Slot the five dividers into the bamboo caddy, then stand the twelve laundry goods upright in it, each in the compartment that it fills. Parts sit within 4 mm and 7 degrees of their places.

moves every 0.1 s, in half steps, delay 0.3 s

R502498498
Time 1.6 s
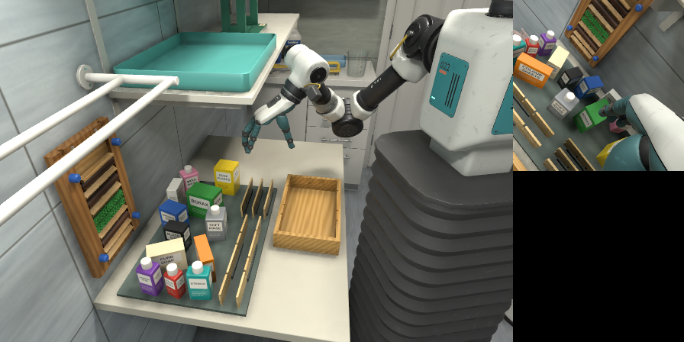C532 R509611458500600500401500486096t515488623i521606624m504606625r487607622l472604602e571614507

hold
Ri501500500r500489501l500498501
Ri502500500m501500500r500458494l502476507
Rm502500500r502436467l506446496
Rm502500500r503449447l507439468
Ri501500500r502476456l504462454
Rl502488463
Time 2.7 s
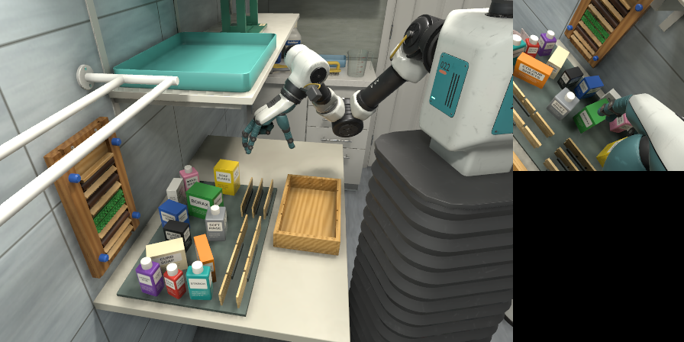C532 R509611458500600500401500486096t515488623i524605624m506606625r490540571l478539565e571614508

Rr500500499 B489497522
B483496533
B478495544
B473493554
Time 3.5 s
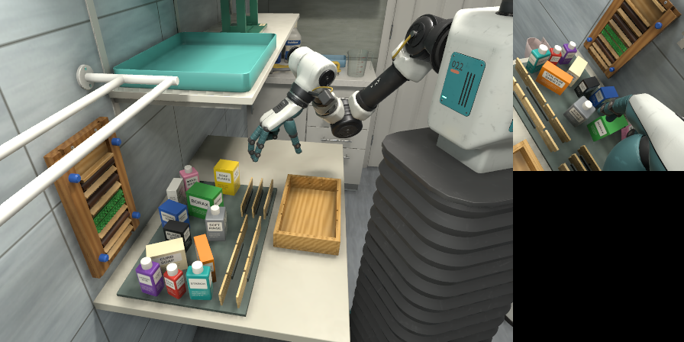C532 R514611448500600500404500474096t515488623i524605624m506606625r490540567l479539559e570613506

B460488582
B459488583
B459488584
B461489581
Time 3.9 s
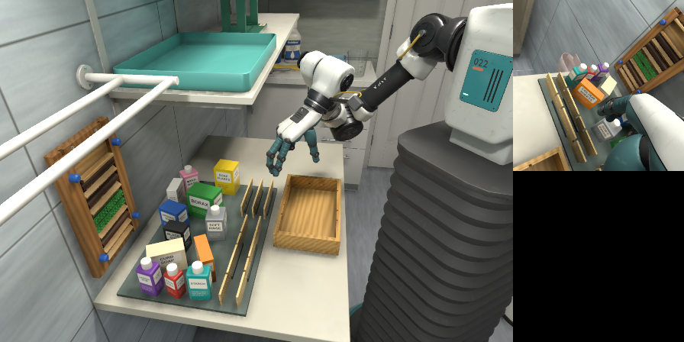C532 R525611432500600500411500454096t515488623i524605624m506606625r490540567l479539559e568613501

B462489577
B465490572
B468491566
B472493557
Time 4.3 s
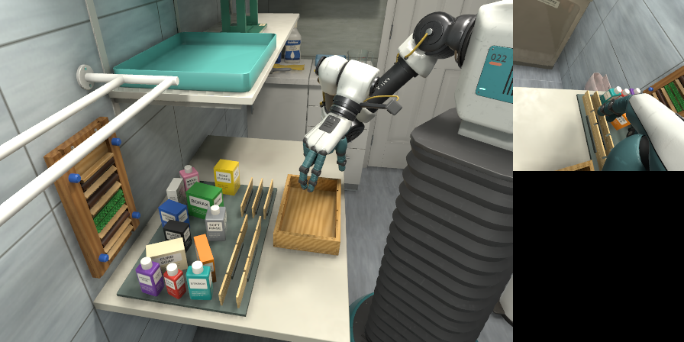C532 R542611420500600500425500434096t515488623i524605624m506606625r490540567l479539559e567613495

B475494549
B481496538
B487497528
B492498516
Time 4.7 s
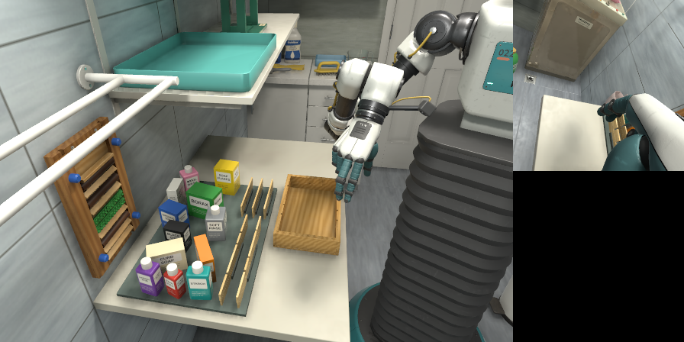C532 R557611412500600500439500421096t515488623i524605624m506606625r490540567l479539559e567614491

hold
hold
hold
hold
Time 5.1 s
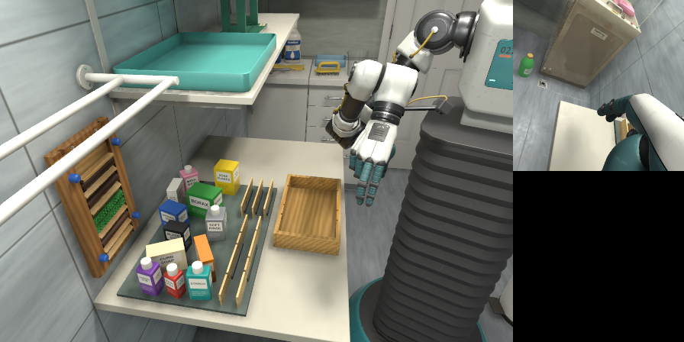C532 R564611410500600500446500416096t515488623i524605624m506606625r490540567l479539559e567614489

hold
hold
E494498
E473490
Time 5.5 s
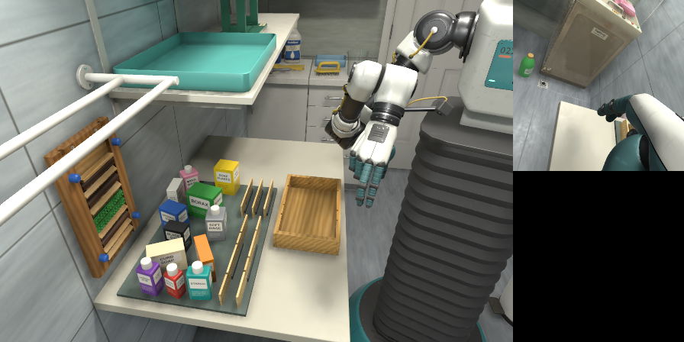C532 R564611409500600500446500416096t515488623i524605624m506606625r490540567l479539559e567614489

E442478
E411467
E395461
E399463
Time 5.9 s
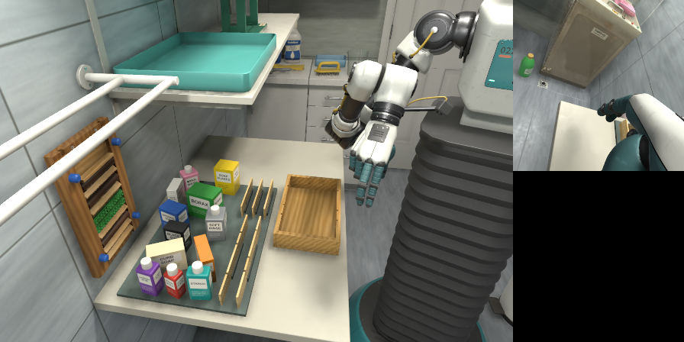C532 R564611409500600500446500416096t515488623i524605624m506606625r490540567l479539559e567614489

E425473
hold
hold
hold
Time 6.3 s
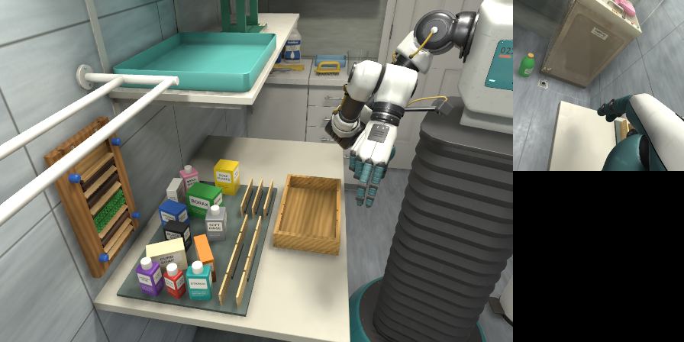C532 R564611409500600500446500416096t515488623i524605624m506606625r490540567l479539559e567614489

hold
hold
hold
hold
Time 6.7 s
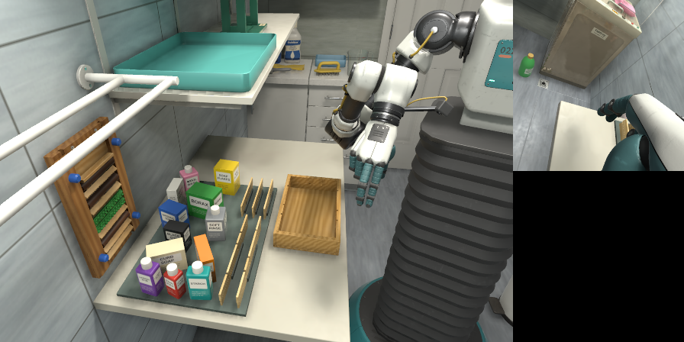C532 R564611409500600500446500416096t515488623i524605624m506606625r490540567l479539559e567614489

hold
R504498498498500498500
R509498495496502496500
R513500493495502491500
R519500492493502487500
R523500490490504483500
R527498489488506479500
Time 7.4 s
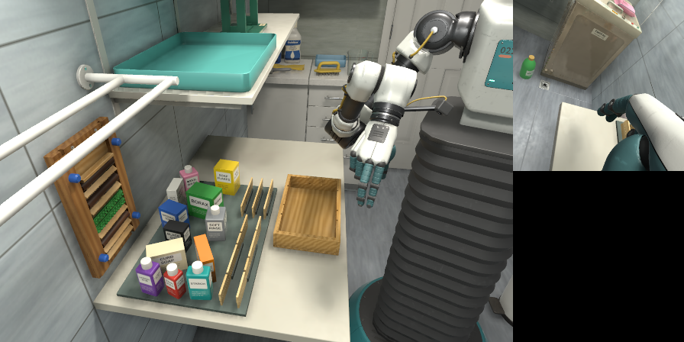C532 R565611409502600498445500416096t515488623i524605624m506606625r490540567l479539559e567613489

R531498487487506475500
R536496486485508468500
R540494486484510464500
R542490486482512458500
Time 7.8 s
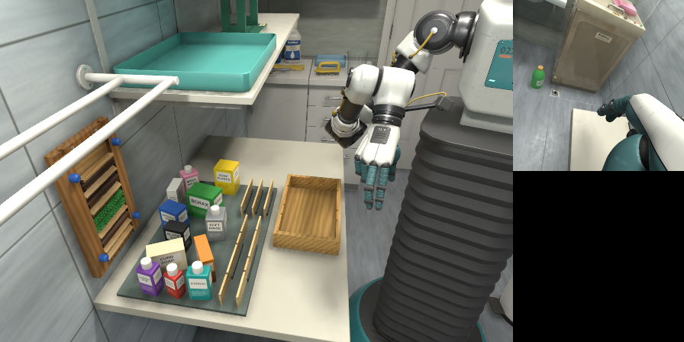C532 R569611407514599492443501418096t515488623i524605624m506606625r490540567l479539559e567614491

R546486487483514452500
R548480487481516446500
R549476489484518440500
R547470489485520432500
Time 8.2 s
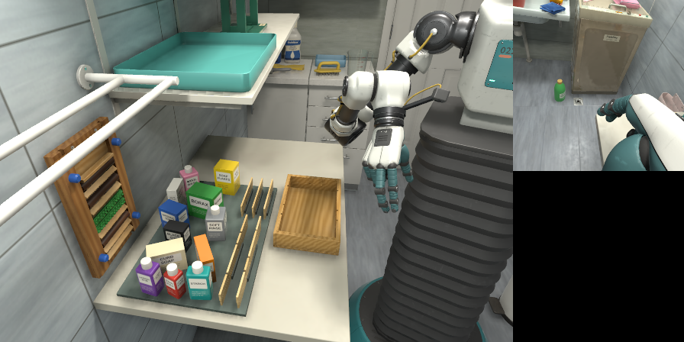C532 R577610404537591479438507422096t515488623i524605624m506606625r490540567l479539559e568614494

R543462490487522426500
R537454492490524421500
R529448493495526415500
R519444494497528409500
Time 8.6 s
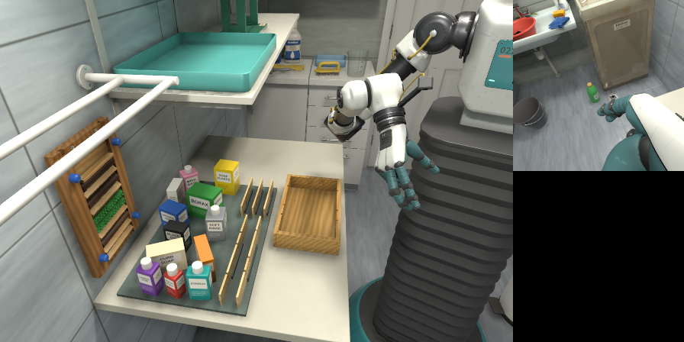C532 R587604401566566464436526428096t515488623i524605624m506606625r490540567l479539559e568614499

R507440495500530403500
R492440495502532400500
R477440494507532394500
R460442494509532388500
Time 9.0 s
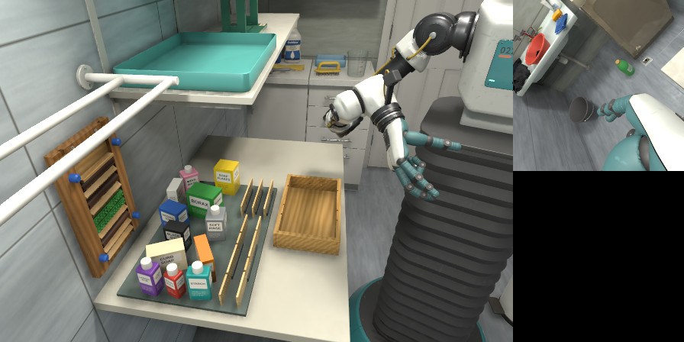C532 R593593399583520449448558437096t515488623i524605624m506606625r490540567l479539559e568613505

R444448494512532385500
R430456497514532383500
R418468498516530381500
R407482501516530379500
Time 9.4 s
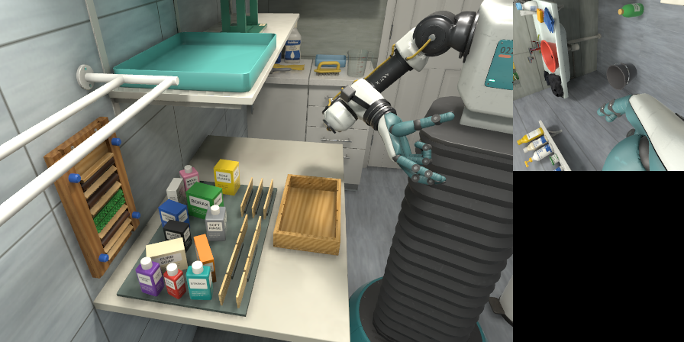C532 R586580398565468432487584448096t515488623i524605624m506606625r490540567l479539559e569611512

R399498502516532377500
R393512505517532377500
R391528509516532377500
R390542515514532379500
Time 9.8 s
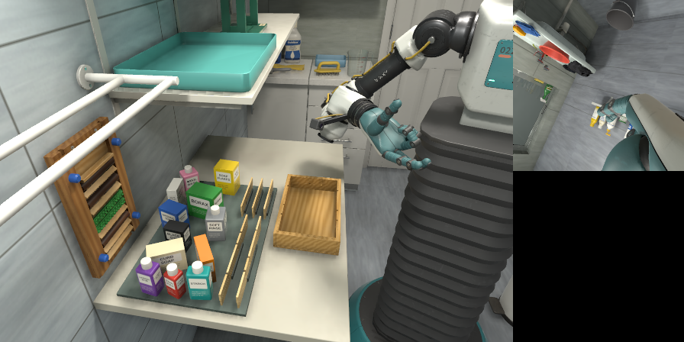C532 R568573398512444418545577454096t515488623i524605624m506606625r490540567l479539559e569608519

R392556519512534381500
R397566524510534382500
R407574529507536388500
R414580535507538392500
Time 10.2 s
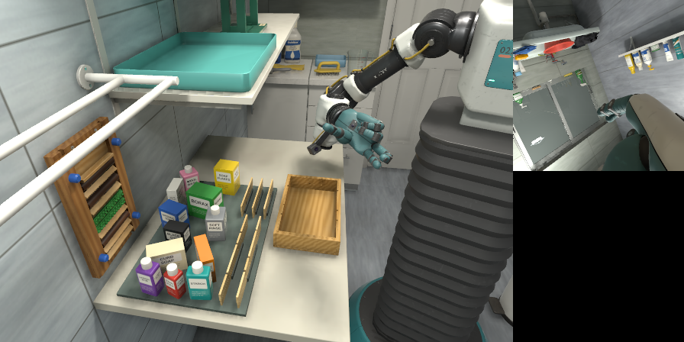C532 R544581400455468417579529446096t515488623i524605624m506606625r490540567l479539559e569604525

R424586539507540396500
R431588541504540400500
R441588544502540406500
R449586547501542414500
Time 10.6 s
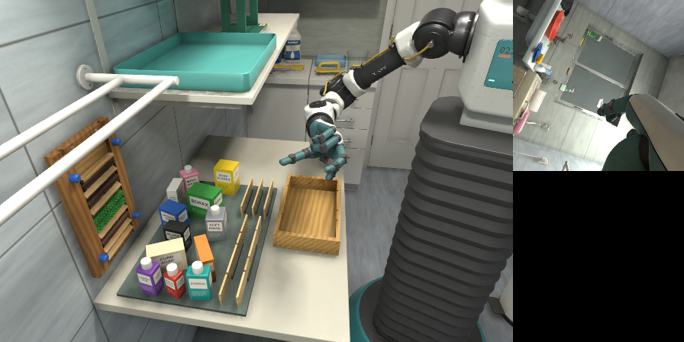C532 R524597407430517430565475428096t515488623i524605624m506606625r490540567l479539559e569601530

R459582548500542420500
R467580549501542426500
R473574548501540434500
R479568546500538440500
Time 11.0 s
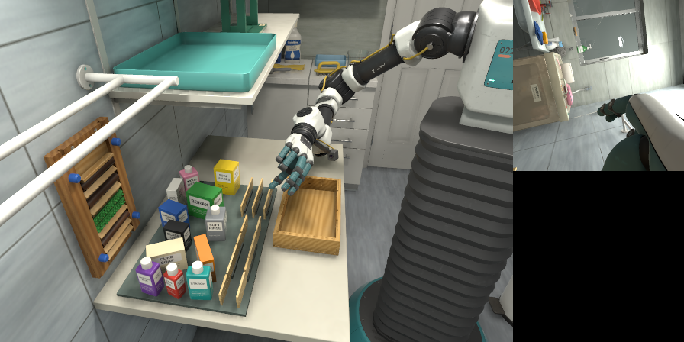C532 R513617418439560449519449416096t515488623i524605624m506606625r490540567l479539559e568598534

R483560545501536448500
R488552541501534454500
R490546537502532460500
R493540531501528466500
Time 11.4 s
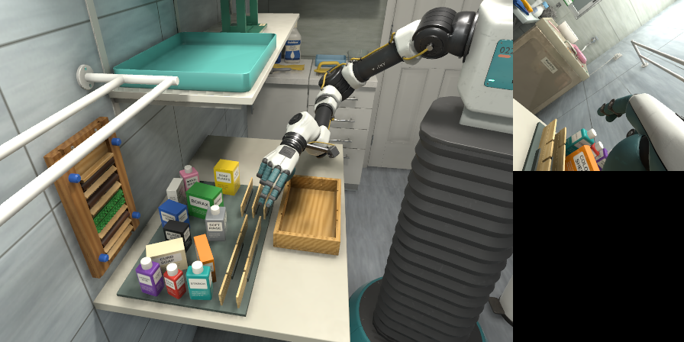C532 R508632428460583462474450417096t515488623i524605624m506606625r490540567l479539559e568595536

R497532528501522472500
R498524522500518478500
R500516516502514484500
R501510510501510490500
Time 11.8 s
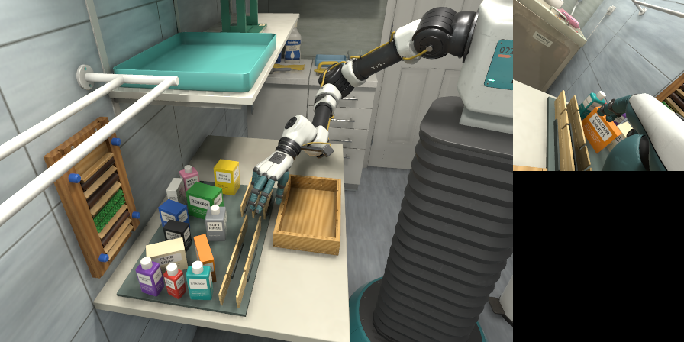C532 R507642435476592469446461426096t515488623i524605624m506606625r490540567l479539559e568594538

R502504502
hold
hold
hold
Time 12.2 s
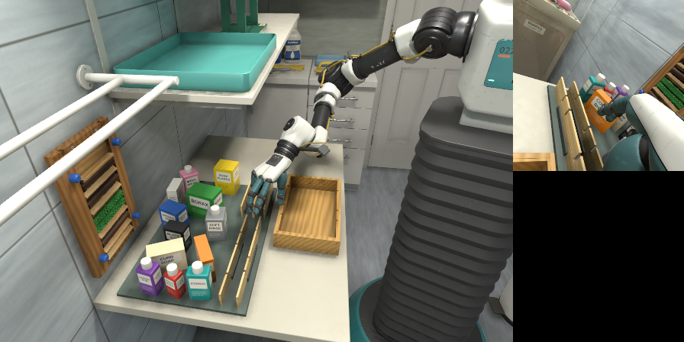C532 R507645439483594471436467431096t515488623i524605624m506606625r490540567l479539559e568593539

hold
hold
R502496498
R502494496
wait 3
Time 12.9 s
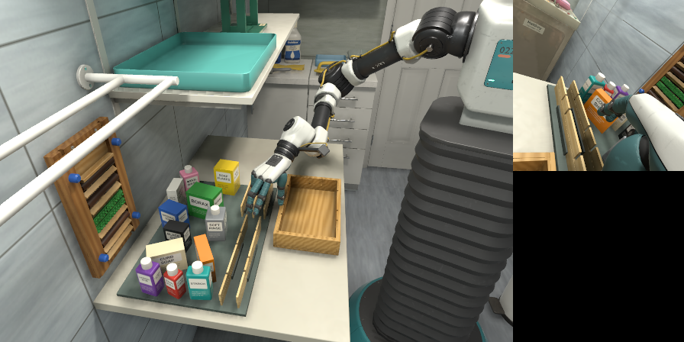C532 R507645439483594471436467431096t515488623i524605624m506606625r490540567l479539559e568593539

R495496485502510496500t500506501i500491501m500493500
R487494471503520494500t500512501i500485501m500488500
R477494449503536490500t500513501i500486500m500488500
R470498439505550488500t500513500i500489500m500488500
R469498431505560486500t500512500i500488500m500488500
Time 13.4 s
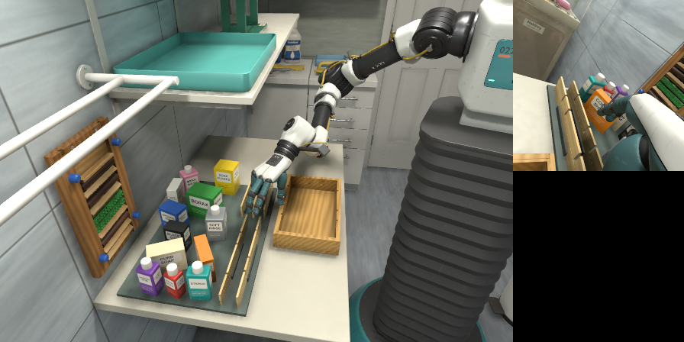C532 R506645438483594472435468432096t515489623i524603625m506605625r490540567l479539559e569594538

R469494429508564485500t500513500i500487500m500488500
R471488433512566483500t500513500i500488500m500488500
R474482439516566484500t500511500i500488500m500488500
R481472446518564484500t500510500i500488500m500488500
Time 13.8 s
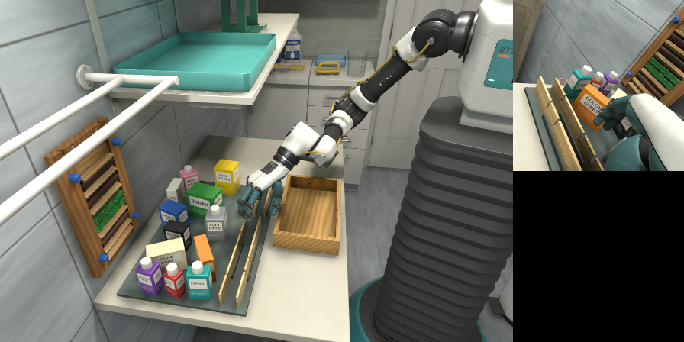C532 R501645428483596479415475453066t515506624i524585625m506589625r490540567l479539559e577616515

R487466454516560484500t500509500i500488500m500488500
R493468465511548487500t500509500i500495500m500488500
R496480478507536491500t500509500i500496500m500495500
R499502488505522494500t500504500m500496500
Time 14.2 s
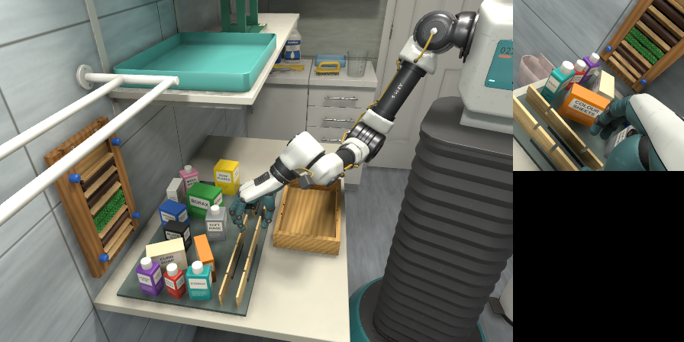C532 R496643417489599493401488491037t515520624i524569626m506573625r490540567l479539559e580621478

R500516496502512496500t500504500
R504518500t500504499i500497499m500496499r500500499
R502506500t500502500i500500499m500499500
Ri500501500
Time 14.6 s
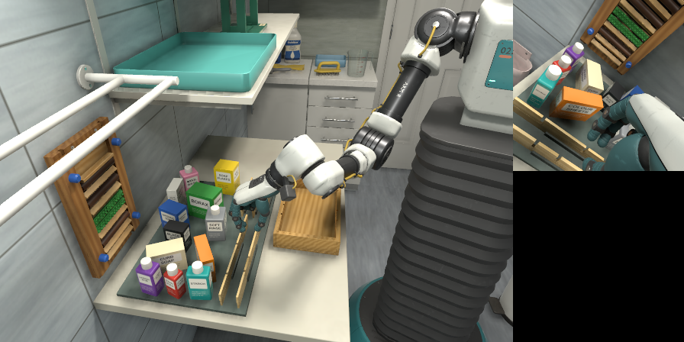C532 R495639411496600501401496517019t515530625i524562626m506564626r490540567l479539559e578615460

hold
hold
hold
Ri500499500
